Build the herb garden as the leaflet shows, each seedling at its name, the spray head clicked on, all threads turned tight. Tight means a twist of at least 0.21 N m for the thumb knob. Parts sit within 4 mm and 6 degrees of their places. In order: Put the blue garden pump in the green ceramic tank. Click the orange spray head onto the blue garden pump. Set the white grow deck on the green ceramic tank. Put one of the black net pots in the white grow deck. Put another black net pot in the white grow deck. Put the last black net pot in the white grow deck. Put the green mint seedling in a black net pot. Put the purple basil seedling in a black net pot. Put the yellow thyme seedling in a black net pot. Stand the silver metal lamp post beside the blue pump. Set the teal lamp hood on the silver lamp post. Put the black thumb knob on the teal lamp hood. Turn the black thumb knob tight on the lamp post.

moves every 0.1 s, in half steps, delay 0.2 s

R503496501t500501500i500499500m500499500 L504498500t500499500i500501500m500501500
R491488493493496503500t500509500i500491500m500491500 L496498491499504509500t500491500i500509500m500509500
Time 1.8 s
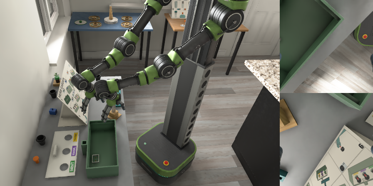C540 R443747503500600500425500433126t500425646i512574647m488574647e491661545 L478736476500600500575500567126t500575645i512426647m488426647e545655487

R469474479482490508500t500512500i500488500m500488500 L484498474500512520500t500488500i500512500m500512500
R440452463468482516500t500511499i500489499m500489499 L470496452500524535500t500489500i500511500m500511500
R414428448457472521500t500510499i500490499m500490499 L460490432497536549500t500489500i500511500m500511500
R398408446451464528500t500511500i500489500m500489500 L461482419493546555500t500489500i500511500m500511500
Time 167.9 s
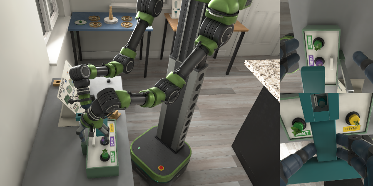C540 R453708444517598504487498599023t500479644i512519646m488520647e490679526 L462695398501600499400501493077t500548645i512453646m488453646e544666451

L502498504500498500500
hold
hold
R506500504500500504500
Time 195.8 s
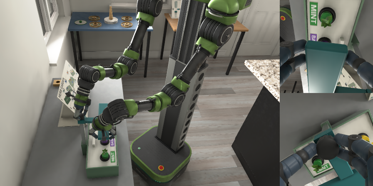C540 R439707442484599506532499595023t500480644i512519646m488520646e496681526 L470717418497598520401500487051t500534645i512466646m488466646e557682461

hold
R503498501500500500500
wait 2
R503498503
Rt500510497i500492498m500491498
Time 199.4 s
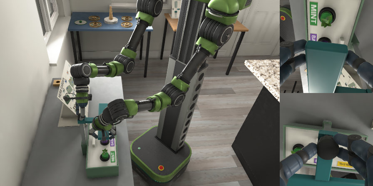C540 R439707442484599496474499597023t500480644i512519646m488520646e490680528 L470717419497598520401500487051t500534645i512466646m488466646e557682461

R506498498499586503500
hold
hold
hold
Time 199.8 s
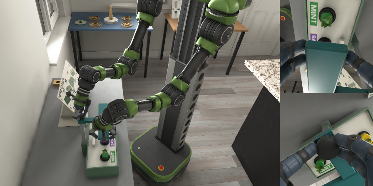C540 R439707442484599506536500593022t500480644i512519646m488520646e496681526 L470717418497598520401500487051t500534645i512466646m488466646e557682461

R507498501500500500500
hold
R503498501
hold
hold
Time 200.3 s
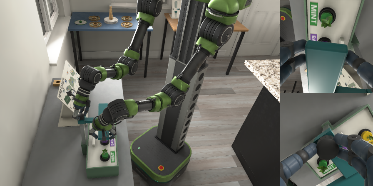C540 R439707442484598506539500592022t500480644i512519646m488520646e496681526 L470717418497598520401500487051t500534645i512466646m488466646e557682461

hold
R503498501500500500500
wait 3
R505498502500496500500t500508498i500493498m500492498
R507498501502490499500t500502499i500498499m500498499
R508498503502470499500t500499500i500501500m500501500
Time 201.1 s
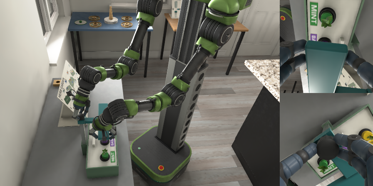C540 R439707442484599506539501592022t500480644i512519646m488520646e496681525 L470717418497598520401500487051t500534645i512466646m488466646e557682461

R508498503502446499500t500499500i500502500m500502500
R506498504500416500500
R502498506500394500500
R501498506500380500500
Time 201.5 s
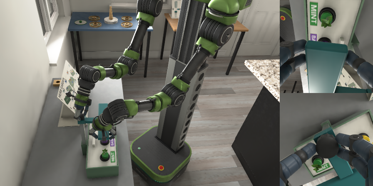C540 R440707442483599504520500598027t500478644i512521646m488521646e495681526 L470717418497598520401500487051t500534645i512466646m488466646e557682461

R498498505500374500500i500498500
R497498503499372498500i500497499
R499498503499372498500
R499496503499374498500
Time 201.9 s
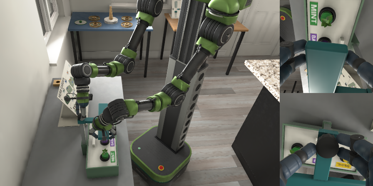C540 R440707442484598493453499588028t500477644i512522647m488522646e491680528 L470717419497598520401500487051t500534645i512466646m488466646e557682461

R499496503499380498500
R502496504499414498500i500498500
Ri500498500
Ri500499500
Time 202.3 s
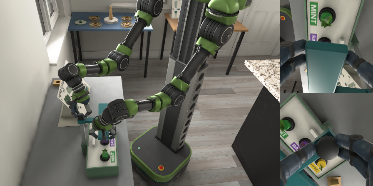C540 R439707442493598484406499535027t500477644i512520646m488522646e482672523 L470717418497598520401500487051t500534645i512466646m488466646e557682461

Rt500501499i500499500
hold
hold
R502498499500502500500t500499501m500499500 L502498499t500488498i500511498m500510498
R503498497500508500500t500504500i500495499m500495499 L503498497t500486497i500512498m500512498
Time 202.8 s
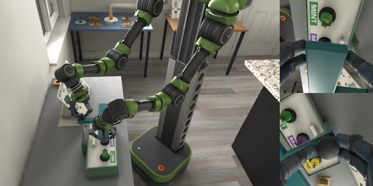C540 R439707442496598483403500524027t500478644i512521646m488522646e480669521 L470717419497598520401500487051t500534645i512466646m488466646e557682461

R503498497500530500500 L503498497t500485497i500513498m500513498
R504498498500554500500
R504498500500584500500t500506499i500495499m500495499
R504498500500606500500t500507498i500494498m500494498
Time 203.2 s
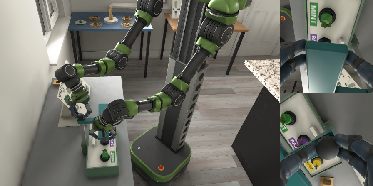C540 R439707442494599484405500533025t500478644i512519646m488521646e480669521 L470717418497598520401500487050t500533645i512467646m488466646e557682461

R506498499498620501500t500509497i500493498m500493498
R506498498498624501500t500510496i500491497m500491497
R506498498498626501500t500511496i500490497m500490497
R506498498498626501500t500511496
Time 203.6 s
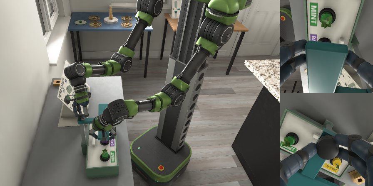C540 R439707442486599491441499581023t500479644i512519646m488520646e486677526 L470717418497598520401500487050t500533645i512467646m488466646e557682461

R504498498499626503500
R506498498499620503500
R506498498499586503500
hold
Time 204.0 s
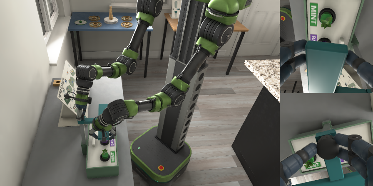C540 R439707441484599504519499598023t500480644i512519646m488520646e495681526 L470717418497598520401500487050t500533645i512467646m488466646e557682461

hold
hold
hold
R503498501500500500500
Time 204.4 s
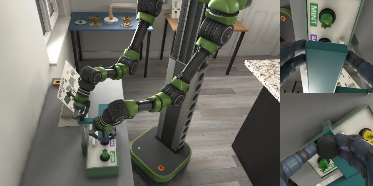C540 R439707441484599506539500592023t500480644i512519646m488520646e496681525 L470717418497598520401500487050t500533645i512466646m488466646e557682461

hold
hold
R503498503
R501498502500500500500
hold
R503498501
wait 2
R503498503500498500500t500505499i500495499m500496499 Lt500487498m500512498
R506498504502494499500t500499500i500501500m500501500
R508498503503478501500t500498500i500502500m500502500
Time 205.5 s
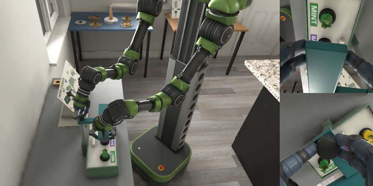C540 R439707441484599506539501592023t500480644i512519646m488520646e496681525 L471717418497598520401500487050t500533645i512466646m488466646e557682461

R508498503503456501500
R504498505500428500500
R502498506500402500500
R499498507499384498500 Li500511498m500511498
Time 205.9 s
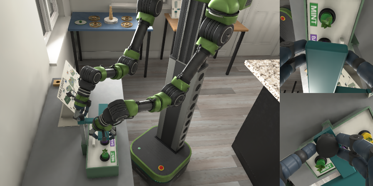C540 R440707441483598506529500596027t500477644i512522647m488521646e496681526 L470717418497598520401500487050t500533645i512467646m488466646e557682461

R500498504499376498500t500501500i500498500
R497498503499372498500
R499498503499372498500i500498499 Lt500487497m500510498
R499496503499372498500i500498499
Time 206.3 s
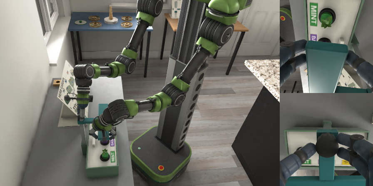C540 R440707442484598494459499591028t500477644i512522647m488522646e489679527 L470717418497598520401500487050t500534645i512467646m488466646e557682461

R499496503499372498500
R499496503498398496500
R502496504498438496500
R503496503i500499500
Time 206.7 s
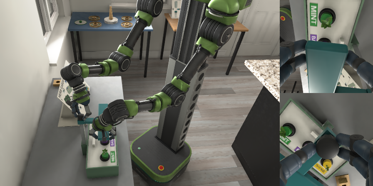C540 R439707442492598485408499539027t500477644i512521646m488522646e481670522 L470717418497598520401500487050t500533645i512467646m488466646e557682461

R503496503500494500500
hold
Ri500499500
Rt500502501i500501500m500497500
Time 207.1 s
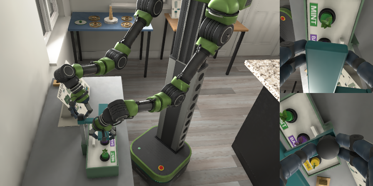C540 R440707442497598483402500522027t500477644i512522646m488522646e479668521 L470717418497598520401500487050t500533645i512467646m488466646e557682461

R503500501500504500500t500502500i500497499
R503500501500512500500t500506498i500493498m500494498
R503500501500532500500
R503498501500556500500m500494498
R503498501501586502500t500507498i500493498m500494498
